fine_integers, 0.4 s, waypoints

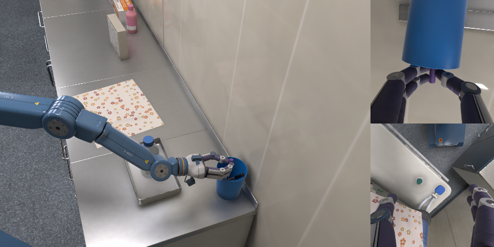R 547 -225 362, 0 0 -100, 0 100 0, 126, tips 0 -75 146, 12 74 147, -12 74 147. L 848 528 146, 78 60 -18, -62 78 -8, 7, tips 0 13 145, 12 -11 146, -12 -11 146. Camera 999 -218 1052, -27 66 -70, 91 41 3
54678,-22479,36209,-1,-31387,1,12610,0,-7487,14559,1152,7361,14675,-1152,7362,14675,84839,52774,14647,-6412,16494,4147,726,0,1333,14492,1151,-1086,14626,-1152,-1120,14597

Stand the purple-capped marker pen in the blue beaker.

54698,-22476,36206,-1,-31401,0,12610,0,-7487,14560,1152,7360,14675,-1152,7360,14675,84825,52763,14442,-6409,16488,4164,1733,0,1902,14546,1151,-1727,14662,-1152,-1705,14632
